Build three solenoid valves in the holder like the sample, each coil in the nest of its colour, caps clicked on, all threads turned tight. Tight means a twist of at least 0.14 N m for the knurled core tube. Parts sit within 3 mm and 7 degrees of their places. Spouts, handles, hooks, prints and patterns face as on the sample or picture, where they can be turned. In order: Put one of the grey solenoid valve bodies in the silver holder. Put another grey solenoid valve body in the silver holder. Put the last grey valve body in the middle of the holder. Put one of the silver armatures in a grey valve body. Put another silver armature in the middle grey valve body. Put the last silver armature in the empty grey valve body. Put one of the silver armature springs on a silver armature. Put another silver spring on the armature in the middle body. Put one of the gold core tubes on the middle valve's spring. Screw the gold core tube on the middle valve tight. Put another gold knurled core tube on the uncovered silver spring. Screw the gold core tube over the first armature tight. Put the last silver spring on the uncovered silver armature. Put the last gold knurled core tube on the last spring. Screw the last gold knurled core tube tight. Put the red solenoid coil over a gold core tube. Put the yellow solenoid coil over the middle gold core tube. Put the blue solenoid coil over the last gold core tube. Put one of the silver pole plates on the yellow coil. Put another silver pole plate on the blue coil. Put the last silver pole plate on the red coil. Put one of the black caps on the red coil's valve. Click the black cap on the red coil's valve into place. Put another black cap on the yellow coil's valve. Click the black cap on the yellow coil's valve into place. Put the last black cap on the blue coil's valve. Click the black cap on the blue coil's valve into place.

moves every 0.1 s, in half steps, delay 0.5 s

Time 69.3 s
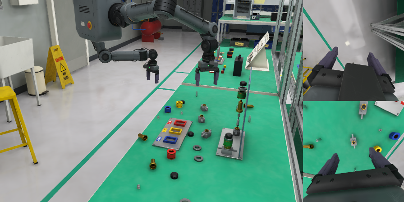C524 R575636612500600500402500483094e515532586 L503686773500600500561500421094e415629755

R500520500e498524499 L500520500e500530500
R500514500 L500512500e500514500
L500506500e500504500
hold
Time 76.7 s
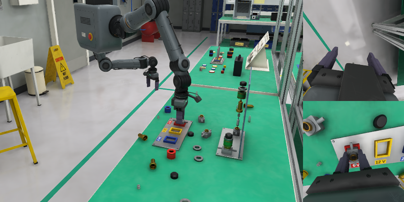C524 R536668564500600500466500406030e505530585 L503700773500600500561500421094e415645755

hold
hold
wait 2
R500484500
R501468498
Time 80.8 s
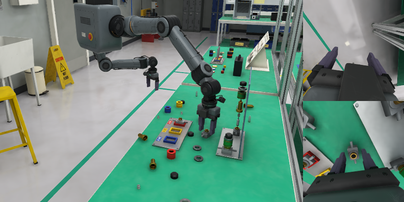C524 R564668537500600500573500432049e519552588 L503700773500600500561500421094e415645755

hold
hold
hold
hold
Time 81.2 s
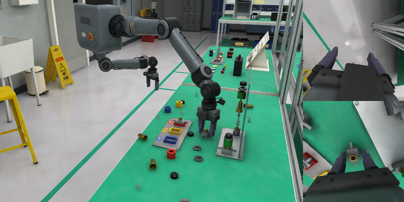C524 R564670536500600500573500432049e519555588 L503700773500600500561500421094e415645755

hold
hold
hold
R500488500500502500500
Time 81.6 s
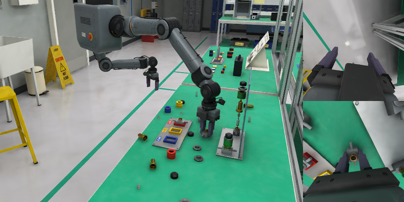C524 R564670536500600500573500432030e519555588 L503700773500600500561500421094e415645755

R498476499500506500500
R490466496500516500500
R480464495500526500500
R467468489500532500500
R457478485502536501500
R451486484502536501500
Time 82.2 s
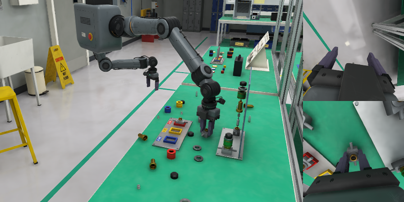C524 R564668537500600500572500431030e519554588 L503700774500600500561500421094e415645755

R448490485500534500500
R449494483500534500500
R449498483500536500500
R449498483500536500500
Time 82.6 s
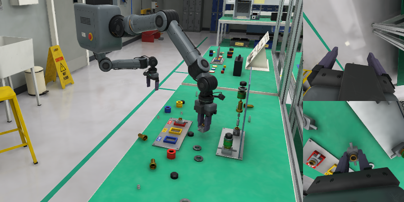C524 R559661535500600500556500417030e517546588 L503700773500600500561500421094e415645755

R449498483500534500500
R449500483500534500500e472490485
R449500483500536500500e470492484
R449500483500536500500
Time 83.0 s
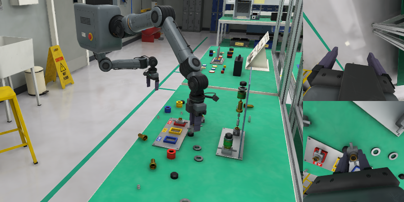C524 R548659531500600500532500405030e512541586 L503700773500600500561500421094e415645755

R449502483499534502500
R451504484499534502500
R455506486500532500500
R463510487500526500500
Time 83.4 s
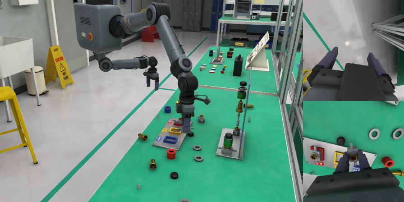C524 R537659528500600500505500400030e507539583 L503700773500600500561500421094e415645755

R475512491500520500500
R489512495500512500500
R497510498500506500500
R500506500
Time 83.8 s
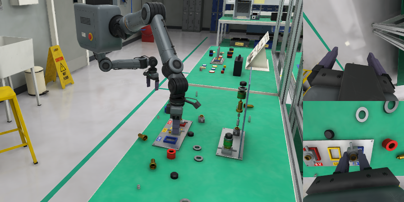C524 R525660524500600500479500402030e501538580 L503700773500600500561500421094e415645755

hold
hold
R500508500
R500516500
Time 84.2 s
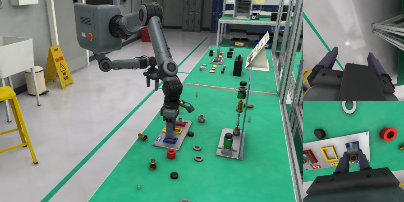C524 R521662522500600500466500406030e498539578 L503700773500600500561500421094e415645755

R500516500
R500514500
R500514500
R500512500
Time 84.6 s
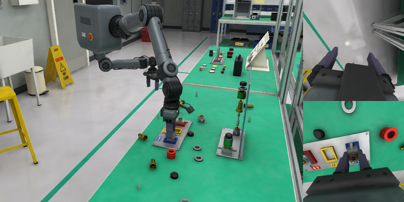C524 R521663522500600500466500406030e499540578 L503700773500600500561500421094e415645755

R500506500
hold
hold
R500500500500500500515
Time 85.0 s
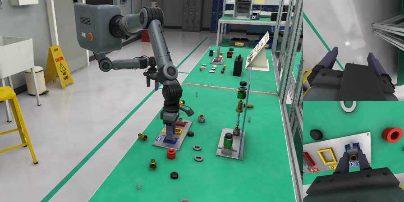C524 R521666522500600500466500406030e499542578 L503700773500600500561500421094e415645755

hold
hold
hold
hold
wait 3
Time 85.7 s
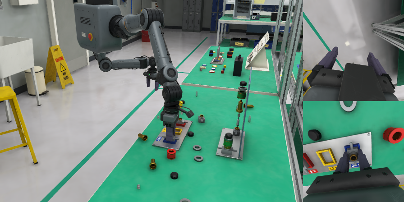C524 R521668522500600500466500406030e499544577 L503700773500600500561500421094e415645755

R500484500
R502466501500502500500
R508456510500512500500
R519458523500522500504
R531470538500530500500
R541484548500534500500
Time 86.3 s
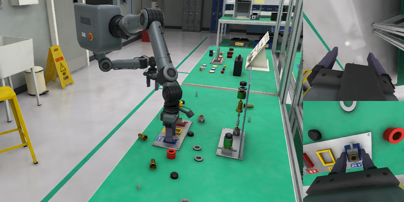C524 R521668522500600500466500406045e499544577 L503700773500600500561500421094e415645755

R544492555500536500500
R545498556500536500500
R545500553502536501500
R545500553502536501500
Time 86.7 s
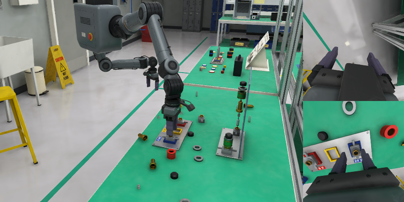C524 R523659525500600500458500409045e498536579 L503700773500600500561500421094e415645755

R546500554500536500500
R545500556500536500500
R544500555500536500500
R544502555500536500500e500510496
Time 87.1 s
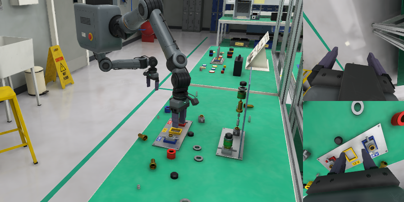C524 R532657536500600499435500424049e498531581 L503700773500600500561500421094e415645755

R545502556500536500500
R546500554500536500500
R545500553500536500500
R544502555501536498500
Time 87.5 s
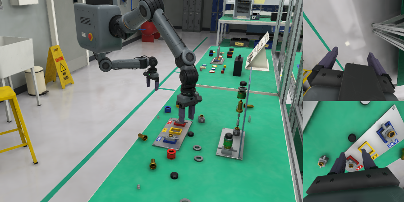C524 R542657548500600500416500445049e499531582 L503700773500600500561500421094e415645755

R543504552500536500500
R541506551500534500500
R535510543500528500500
R524514529500522500500
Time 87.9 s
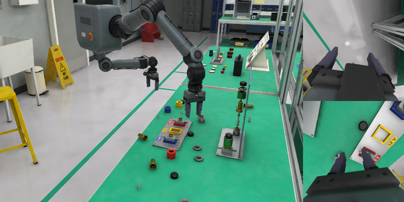C524 R552657560500600499404500470049e501534581 L503700773500600500561500421094e415645755

R514516516500514500500
R504512505
hold
R500502500500500500500
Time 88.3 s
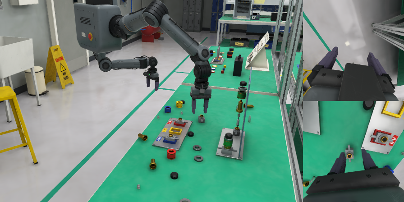C524 R562658572500600500400500497049e504538581 L503700773500600500561500421094e415645755

hold
hold
R501512498
R499522497
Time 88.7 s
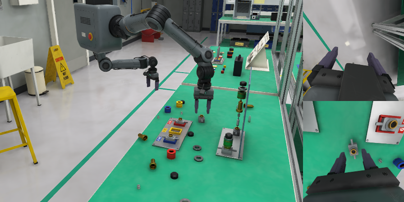C524 R565661576500600500400500509049e507543582 L503700773500600500561500421094e415645755

R498530499
R500532500
R502528501
R500520500
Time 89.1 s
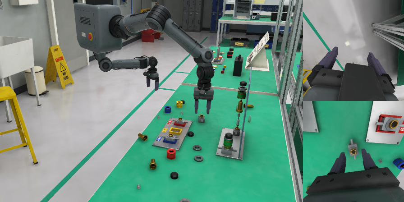C524 R565661576500600500400500509049e507543582 L503700773500600500561500421094e415645755

hold
R500502500
R502500501500500500470
hold
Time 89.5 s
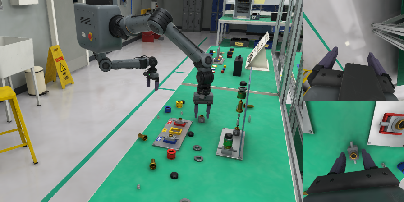C524 R565668576500600500400500509049e509546582 L503700773500600500561500421094e415645755

hold
hold
hold
hold
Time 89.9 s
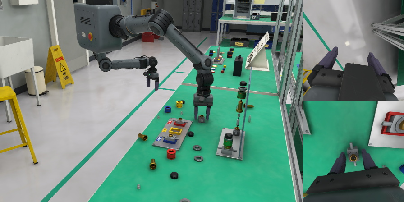C524 R565670576500600500400500509049e510548582 L503700773500600500561500421094e415645755

hold
hold
hold
hold
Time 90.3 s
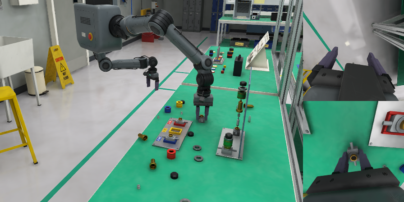C524 R565669576500600500400500509031e510548582 L503700773500600500561500421094e415645755

R500484500
R498470499501498498500
R494460494500486500500
R487460490500474500500
R479464480500468500500
R470470472500464500500
R464478466500464500500
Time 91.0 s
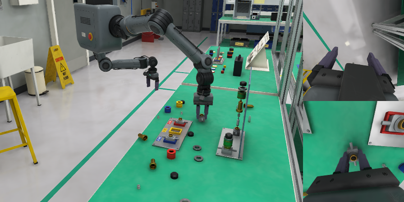C524 R565667576500600500400500508030e510547582 L503700774500600500561500421094e415645755

R461484464502464501500
R461490464502464501500
R461494464500464500500
R459498463498466499500
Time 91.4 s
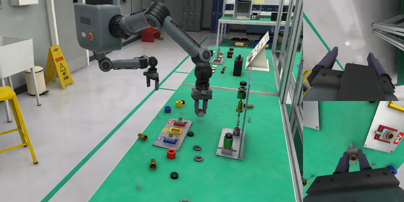C524 R562659573500600500401500488030e506540582 L503700773500600500561500421094e415645755

R459500463500466500500
R461500464500464500500
R461498464500464500500
R461500464500464500500
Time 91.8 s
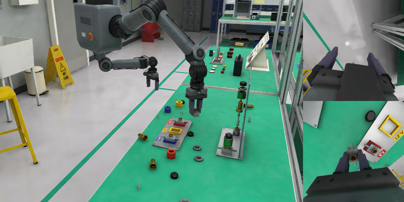C524 R553656565500600500408500461030e502533582 L503700773500600500561500421094e415645755

R459502463500464500500e489494498
R459502463500466500500
R461504464500466500500
R463510465500466500500
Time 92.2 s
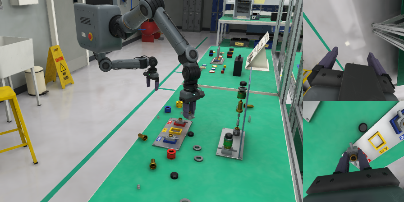C524 R544656557500600500422500438030e499529583 L503700773500600500561500421094e415645755

R465516469500466500500
R474522477498472499500
R485522486498480499500
R494518494500488500500
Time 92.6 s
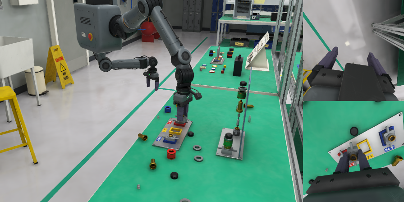C524 R535656549500600500441500419030e497527583 L503700773500600500561500421094e415645755

R498512499500494500500
R500508500
hold
hold
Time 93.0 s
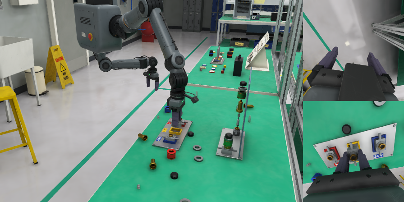C524 R529660543500600500461500408030e498529582 L503700773500600500561500421094e415645755

hold
R502506501
R500514500
R500516500
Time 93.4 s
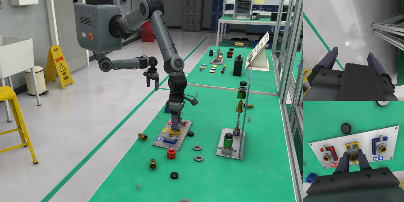C524 R528663543500600500465500406030e499531582 L503700773500600500561500421094e415645755

R500514500
R500514500
R500512500
R500508500
hold
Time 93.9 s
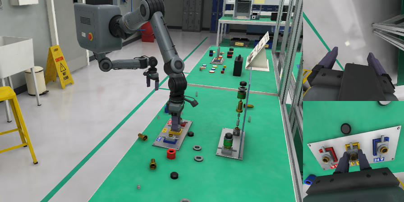C524 R528665543500600500465500406030e500532582 L503700773500600500561500421094e415645755

R500500500
hold
R500500500500500500515
hold
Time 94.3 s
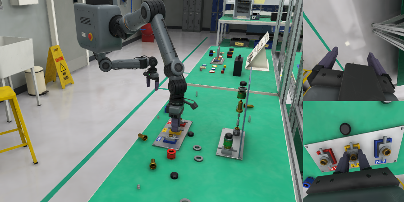C524 R528667543500600500465500406030e501535581 L503700773500600500561500421094e415645755

hold
hold
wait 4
R500484500
R501466503
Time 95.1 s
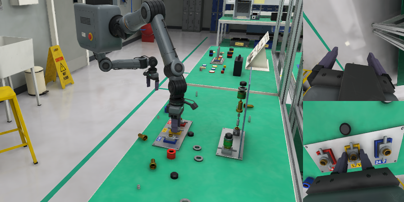C524 R528668543500600500465500406045e501535581 L503700773500600500561500421094e415645755

R507452516
R514450539502500501485
R525464567
R532482590
R535494599
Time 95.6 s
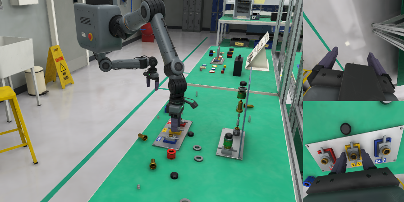C524 R529665543500600500465500406045e501534581 L503700773500600500561500421094e415645755

R537498600
R537500600e509500505
R537500600
R537500600
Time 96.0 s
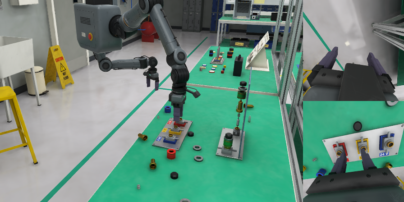C524 R533656554500600500465500406044e498525585 L503700773500600500561500421094e415645755

R534500601
R537500600
R537502600
R536502602
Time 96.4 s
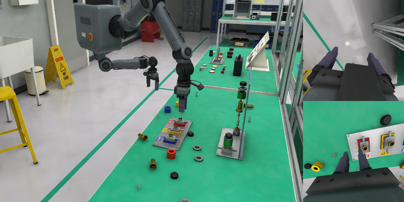C524 R541656576500600500465500406030e500522587 L503700773500600500561500421094e415645755

R535500599
R535500599
R537500600
R537500600
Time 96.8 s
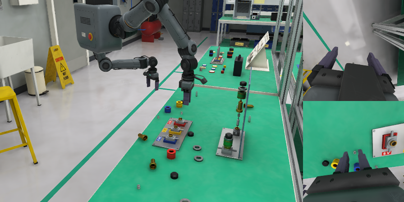C524 R549656598500600500465500406030e504524588 L503700773500600500561500421094e415645755

R536502597500498500500
R530502582
R523500566
R522498556500502500500e517632506
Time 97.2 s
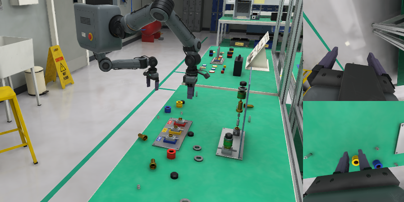C524 R557656620500600500465500406030e512532589 L503700773500600500561500421094e415645755

R517500548e516612517
R514500539e519556523
R510502525e516512517
R508500521e517498518
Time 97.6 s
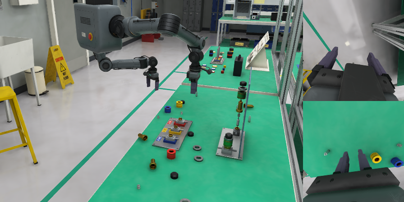C524 R564656640500600500466500406030e520552589 L503700774500600500561500421094e415645755

R506500520e516500517
R508500521e514500516
R508500521e514500516
R508500521e514498516
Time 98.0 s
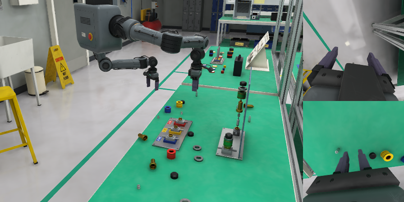C524 R567656649500600500465500406030e524573592 L503700774500600500561500421094e415645755

R508500521e516502519
R512506531e519508526
R516514543e526510537
R514516539
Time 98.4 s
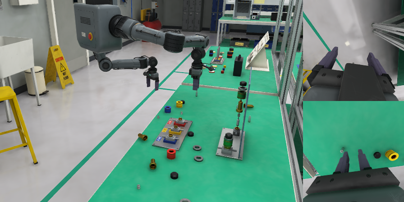C524 R569656654500600500465500406030e528573596 L503700773500600500561500421094e415644755

R506514520
R501512503
hold
hold
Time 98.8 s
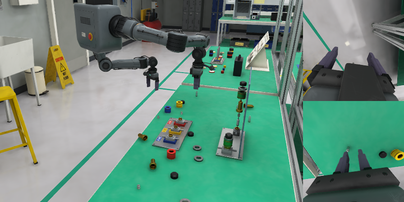C524 R571657660500600500465500406030e531573601 L503700773500600500561500421094e415645755

hold
R500510500
R498524499
R498532499
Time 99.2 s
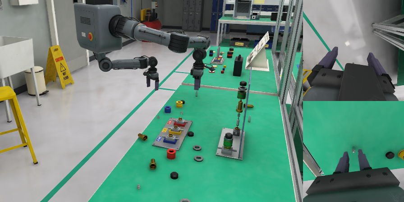C524 R573660664500600500465500406030e534575605 L503700773500600500561500421094e415645755

R500534500
R500528500
R500520500
hold
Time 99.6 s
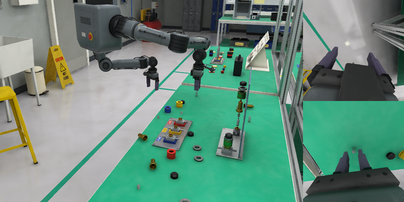C524 R573662664500600500465500406030e534575605 L503700773500600500561500421094e415645755

hold
R500500500500498500470
hold
hold
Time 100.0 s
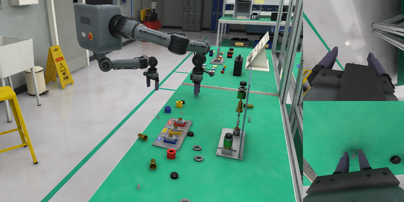C524 R573668664500600500465500406030e534578606 L503700773500600500561500421094e415645755

hold
hold
hold
hold
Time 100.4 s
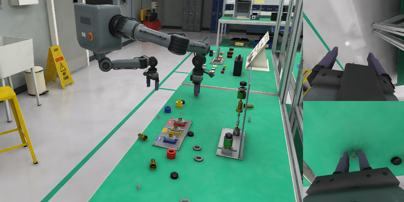C524 R573669664500600500466500406030e534578606 L503700773500600500561500421094e415645755

hold
hold
hold
R500484500
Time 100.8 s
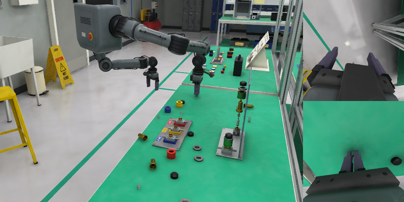C524 R573669664500600500466500406010e534578606 L503700773500600500561500421094e415645755

R499464494
R493444477
R485434456
R476446429
R467464412
R464480403
R463492400500500500500
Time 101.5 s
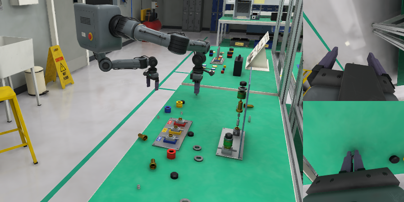C524 R572665663500600500466500406010e534577605 L503700774500600500561500421094e415645755

R463498400e428456442
R463500400e425458449
R463500400
R464500398
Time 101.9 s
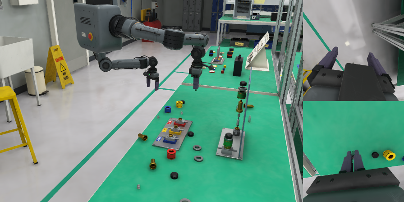C524 R567654649500600500466500406010e525568593 L503700773500600500561500421094e415645755

R464500398
R465500401
R465500401e436470482
R463498400e438474486
